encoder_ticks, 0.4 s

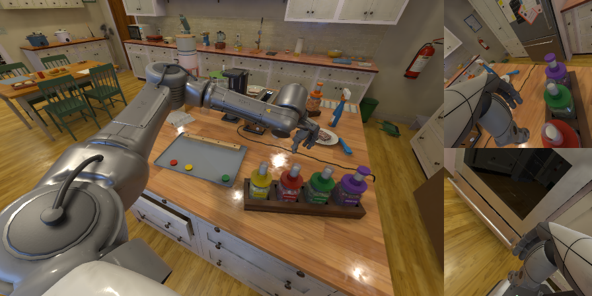R joints -1 16 -73 20 -130 43 1, -20 -319 472, 0 1 -100, -93 -37 0, 30, tips 15 28 134, 25 74 135, 6 74 135, -11 74 131. L joints 84 54 -84 110 58 -55 62, 696 89 1190, 1 -1 -100, -91 41 -1, 48, tips 13 -19 134, 26 -83 135, 7 -83 135, -11 -44 71. Torso joints 895. Base. Head 35 40. Camera 124 48 1604, 62 44 -65, 57 -82 0
2042,2224,1223,2271,571,2534,2063,30,15,28,134,25,74,135,6,74,135,-11,74,131,3001,2663,1091,3297,2704,1425,2752,48,13,-19,134,26,-83,135,7,-83,135,-11,-44,71,895,0,0,2048,2447,2504

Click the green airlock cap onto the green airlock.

2042,2234,1217,2294,568,2542,2077,30,15,28,134,25,74,135,6,74,135,-11,74,131,2959,2863,1082,3419,2709,1470,2722,48,13,-19,134,26,-82,135,7,-83,135,-11,-44,71,893,0,0,2048,2446,2504
